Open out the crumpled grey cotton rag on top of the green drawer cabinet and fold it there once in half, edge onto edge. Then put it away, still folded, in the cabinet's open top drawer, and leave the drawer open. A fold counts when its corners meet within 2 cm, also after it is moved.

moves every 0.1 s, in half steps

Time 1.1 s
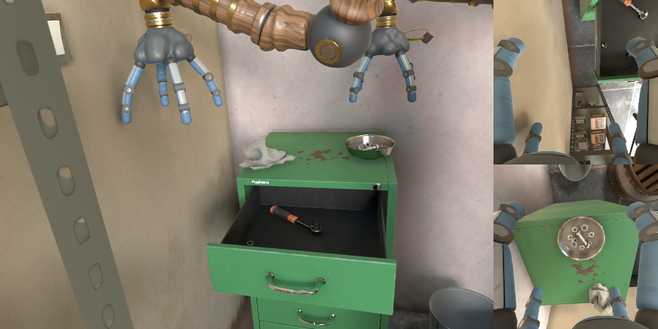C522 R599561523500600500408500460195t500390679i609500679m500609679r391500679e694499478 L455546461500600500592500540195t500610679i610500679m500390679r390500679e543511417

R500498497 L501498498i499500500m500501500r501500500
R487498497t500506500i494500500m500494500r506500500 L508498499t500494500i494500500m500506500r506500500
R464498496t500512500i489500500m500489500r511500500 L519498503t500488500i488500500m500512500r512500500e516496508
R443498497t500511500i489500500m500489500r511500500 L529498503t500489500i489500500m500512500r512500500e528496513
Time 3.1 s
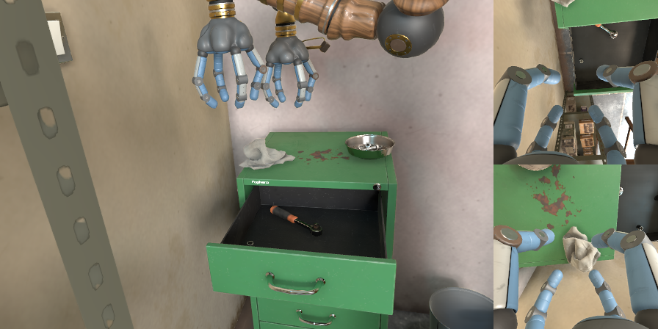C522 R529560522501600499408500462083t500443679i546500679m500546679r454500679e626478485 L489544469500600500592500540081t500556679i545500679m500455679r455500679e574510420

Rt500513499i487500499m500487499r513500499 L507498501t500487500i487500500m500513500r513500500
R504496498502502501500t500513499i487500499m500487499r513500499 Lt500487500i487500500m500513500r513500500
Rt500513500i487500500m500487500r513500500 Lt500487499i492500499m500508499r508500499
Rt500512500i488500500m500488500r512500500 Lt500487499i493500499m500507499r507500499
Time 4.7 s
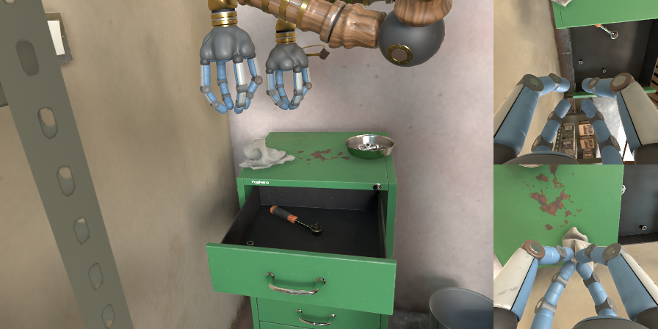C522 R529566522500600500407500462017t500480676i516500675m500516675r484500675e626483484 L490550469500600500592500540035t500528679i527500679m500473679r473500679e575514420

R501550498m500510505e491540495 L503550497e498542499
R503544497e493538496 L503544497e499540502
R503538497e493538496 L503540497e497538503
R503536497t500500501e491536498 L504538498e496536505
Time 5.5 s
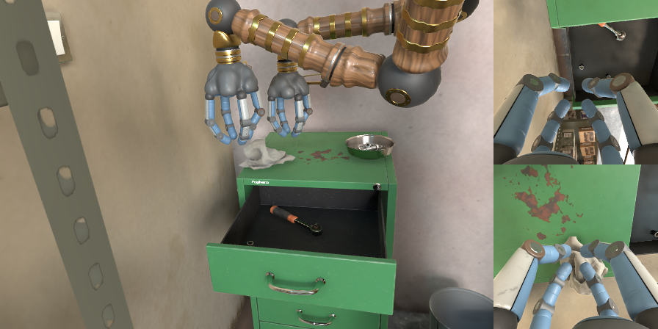C522 R529584522500600500407500462027t500476679i523500679m500524679r477500679e626501484 L490568469500600500592500540035t500528679i527500679m500472679r472500679e575533420

R503536497e493536499 L501536498e498536506
R503530497e494534501 L503530497e498534509
R503516500e494524501 L503518497e498524509
R503504500 L501504498
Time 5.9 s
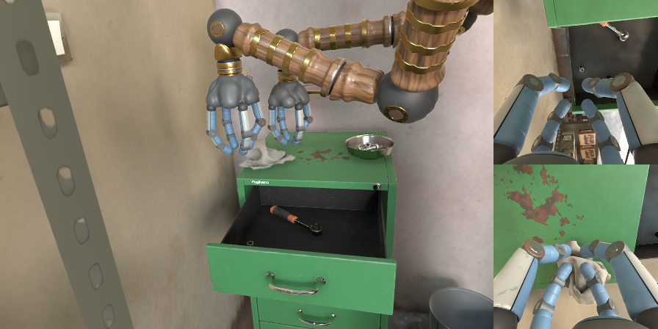C522 R529591522500600500407500462027t500476679i523500679m500524679r477500679e626509485 L490575469500600500592500540035t500528679i527500679m500472679r472500679e575541420

hold
hold
hold
hold
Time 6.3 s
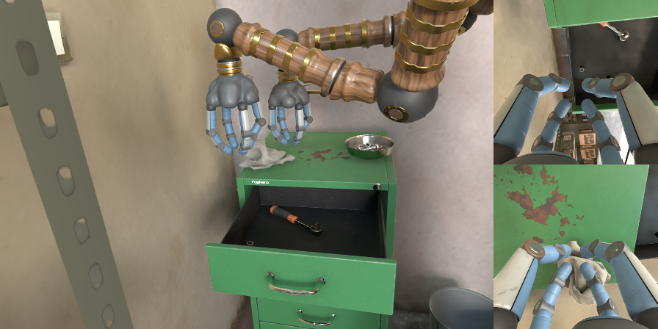C522 R529591522500600500407500462027t500476679i523500679m500524679r477500679e626509485 L490575469500600500592500540035t500528679i527500679m500472679r472500679e575540420

R500516500
R499534502
R496542502
R496540502
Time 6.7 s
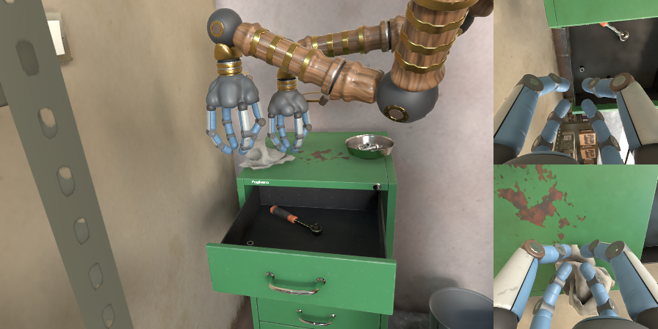C522 R528599523500600500407500462027t500476679i523500679m500524679r477500679e623510482 L490575469500600500592500540035t500528679i527500679m500472679r472500679e575540420

R499532502
R500522500
R500510500
hold
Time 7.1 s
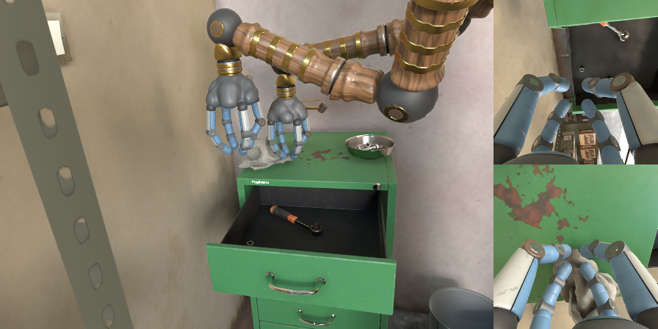C522 R527603523500600500407500462027t500476679i523500679m500524679r477500679e620511480 L490575469500600500592500540035t500528679i527500679m500472679r472500679e575540420

hold
hold
R503500497
R503504497499498502500
R503506497
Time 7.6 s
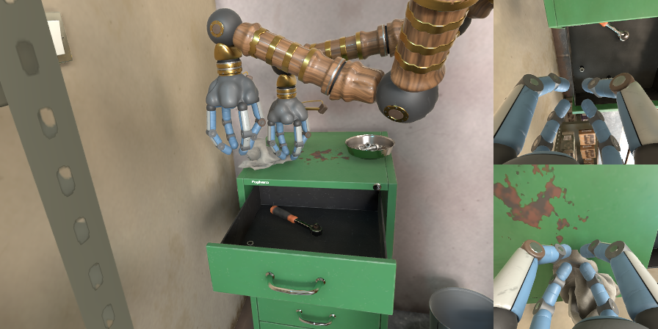C522 R527604523500600499408500462027t500476679i523500679m500524679r477500679e620511480 L490575469500600500592500540035t500528679i527500679m500472679r472500679e575540420

R503506497500500500500
R503506497
R501506498
R503506500
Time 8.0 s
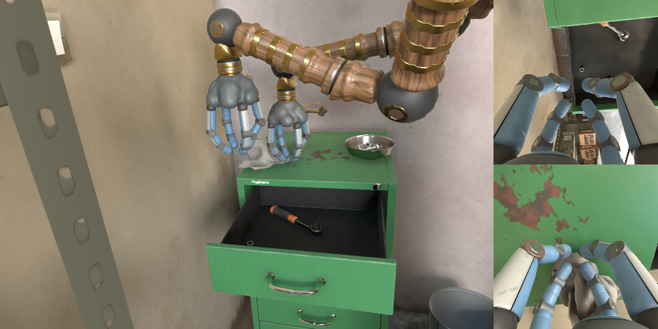C522 R527606523500600500408500462027t500476679i523500679m500524679r477500679e619511479 L490575469500600500592500540035t500528679i527500679m500472679r472500679e575540420

R504506498
R503508497
R503498497r499500500
hold
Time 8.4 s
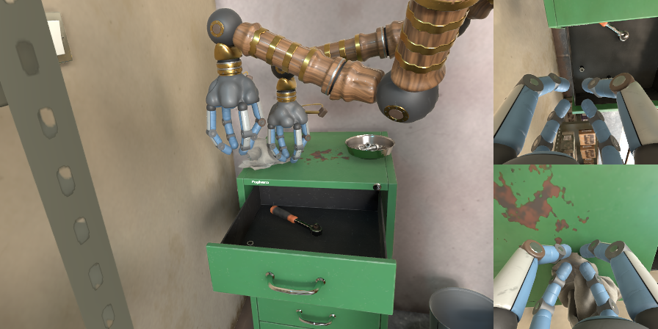C522 R527606523500600500408500462027t500476679i523500679m500523679r477500679e619511479 L490575469500600500592500540035t500528679i527500679m500472679r472500679e575540420

Rm500501500
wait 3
Rt500501500i499500500
Rt500506500i495500500m500496501r504500501
hold
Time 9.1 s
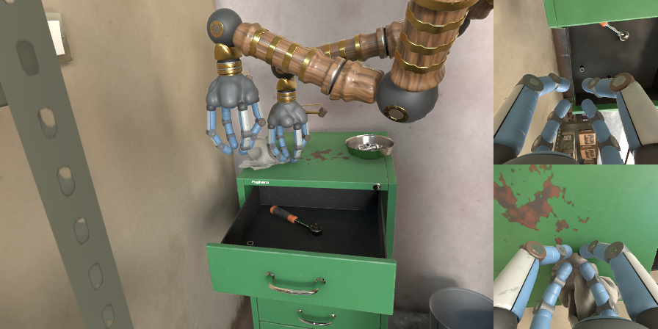C522 R527606523500600500408500462023t500480679i521500679m500522679r478500679e619511479 L490575469500600500592500540035t500528679i527500679m500472679r472500679e575540420

R504500498t500506500i494500500m500495500r505500500
Rt500506500i494500500m500494500r506500500
Rt500506500i494500500m500494500r506500500
R503500497t500506500i494500500m500495500r505500500
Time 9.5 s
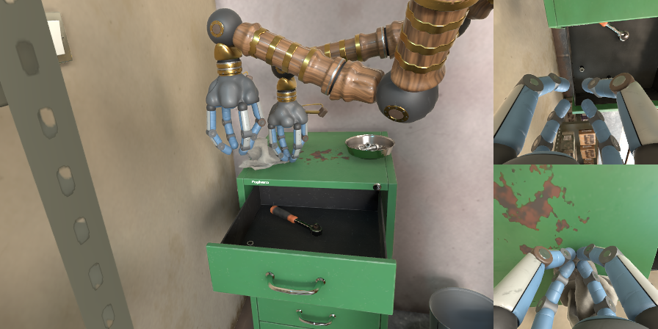C522 R527606523500600500408500462009t500487680i515500680m500515679r485500679e619511479 L490575469500600500592500540035t500528679i527500679m500472679r472500679e575540420

Rt500506499i493500499m500494499r506500499
Rt500506499i493500499m500494499r506500499
Rt500507499i492500499m500494499r506500499
Rt500507499i491499500m500494499r506500499
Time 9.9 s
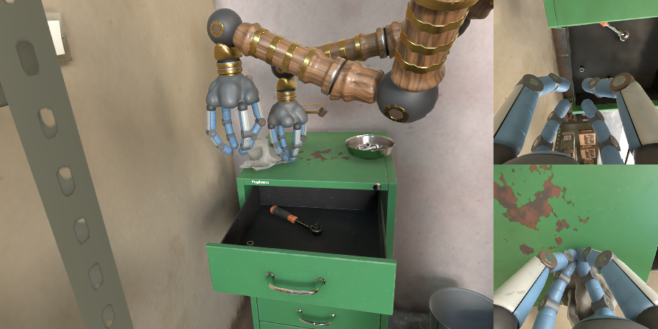C522 R527606523500600500408500462001t500490681i511501681m500512680r488500680e619511479 L490575469500600500592500540035t500528679i527500679m500472679r472500679e575540420

Rt500504499i494499499m500493500r508500500
Rt500502498i497499497m500492501r509500501
Rm501490499r511499498
Rt500511495i487500494m500491493r511500493
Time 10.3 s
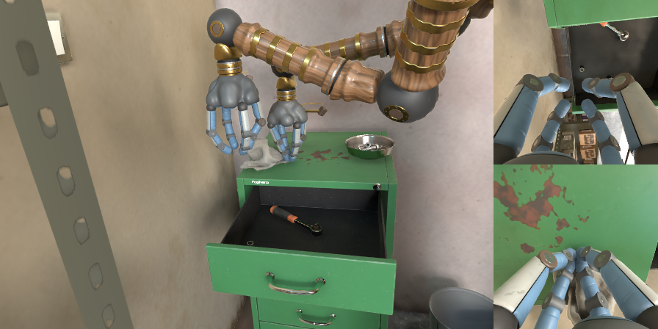C522 R527605523500600500408500462001t500488682i513499682m501509683r489499684e619511479 L490575469500600500592500540035t500528679i527500679m500472679r472500679e575540420

Rt500518491i476500489m500482486r520501485
Rt500523487i468501483m499475480r528501479
R507500495t500522486i467500480m500473480r530500479
R512484492
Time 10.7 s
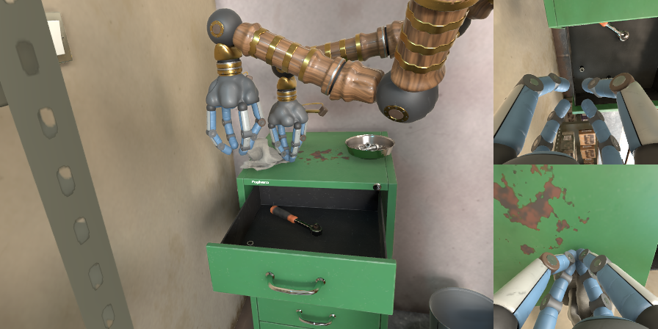C522 R528605523500600500408500462000t500492680i510501683m500509681r489501681e620511479 L490575469500600500592500540035t500528679i527500679m500472679r472500679e575540420

R519470487t500521487
R527470483r529499480
R534476481
R533482483500502500500
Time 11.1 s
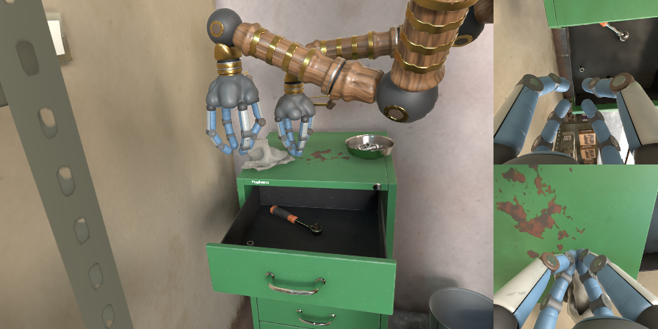C522 R533600520500600500408500462000t500492680i510501683m500510681r489501681e630515482 L490575469500600500592500540035t500528679i527500679m500472679r472500679e575540420

R523488485
R512496492t500506496i489499492m500491495r511499494
hold
R501498498t500507496i488499492m500489494r512499494
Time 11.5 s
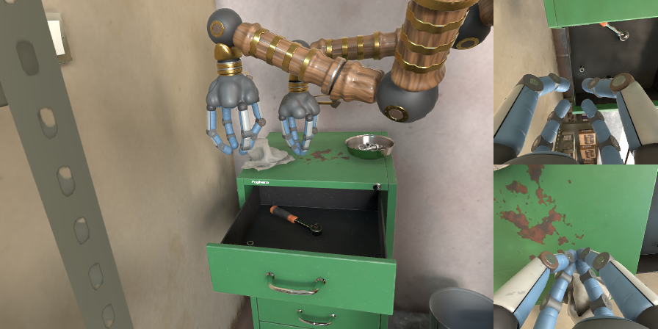C522 R535599518500600500407500463000t500491680i512500682m500510681r489501682e634517483 L490575469500600500592500540035t500528679i527500679m500472679r472500679e575540420

Ri487500492r513499493
Rt500505497i491500495m500494496r508499495
Rt500504498i492500496m501494497r507500496
Rt500504497i492500495
Rt500505497i491500495m501493496r509500495
hold
Rt500505497i490499495m500492496
R498498499500504500500t500504497i491499495m500494496r508500496
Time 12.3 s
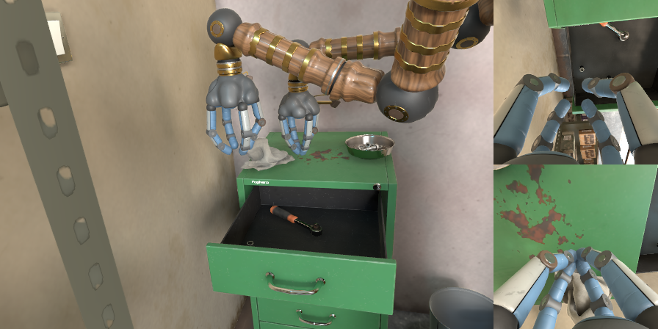C522 R535599518500600500407500463000t500491680i512500682m501511680r488501681e634517483 L490575469500600500592500540035t500528679i527500679m500472679r472500679e575540420

R493494502500516500500t500495499i500499497m500502498r499500498
R489490504500528500500t500486498i513499498m500514498r487500498
R488488505500534500500t500481499i518500498m500520499r481501498
R486488504501534498500t500484500m500517500r484500499
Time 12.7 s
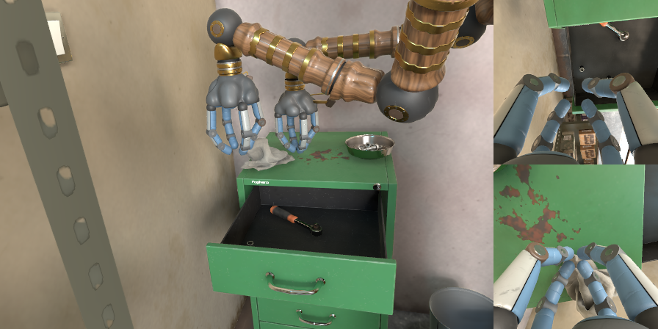C522 R533597520500600500402500480022t500478678i521500679m501520678r480501679e630516482 L490575469500600500592500540035t500528679i527500679m500472679r472500679e575540420

R486488504500532500500i509500500
R486492504500532500500t500498500m500503500
R484496507502530501500
R480502509502522501500
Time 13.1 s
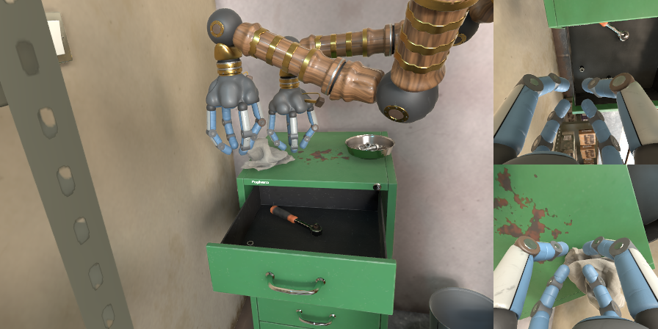C522 R530596521501600499400501503040t500470679i530500679m501530678r470501679e625514481 L490575469500600500592500540035t500528679i527500679m500472679r472500679e575540420

R475512511
R475522511500502500500i499500500m499499501r501499501
R484524507
R493520502r501500500
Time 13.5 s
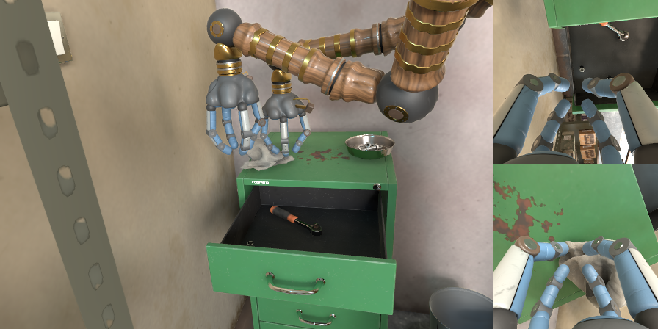C522 R524601524501600499400501510039t500470678i529500679m500529679r470500679e615510477 L490575469500600500592500540035t500528679i527500679m500472679r472500679e575540420

R501522498
R503522497
R504522498
R503516497
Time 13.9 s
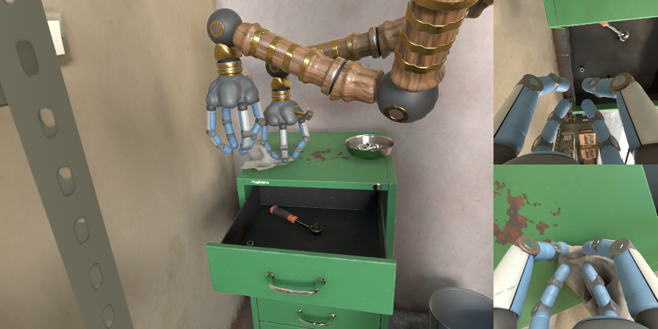C522 R523605524500600499400500510038t500470678i529500679m500528679r471500679e613510475 L490575469500600500592500540035t500528679i527500679m500472679r472500679e575540420

R503508497
Rm500501500r499500501
Rm500502500
hold
Rt500503501i495500500m500497501r502500501
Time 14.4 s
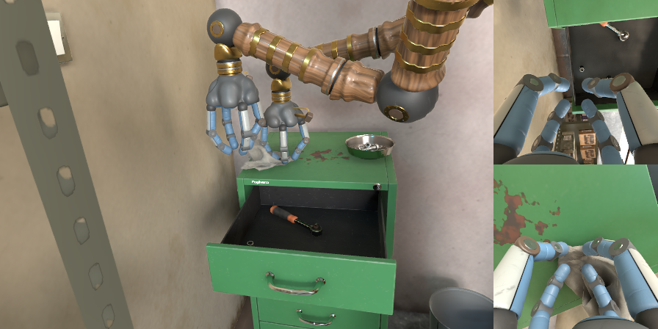C522 R523606524500600500400500510037t500471678i528500679m500528678r473500678e612510475 L490575469500600500592500540035t500528679i527500679m500472679r472500679e575540420

Rt500504501r503500501
Rt500505500i495500500m500496501r503500501
Rt500506500i494500500m500495500r504500501
Rt500506500i494500500m500495500r504500501
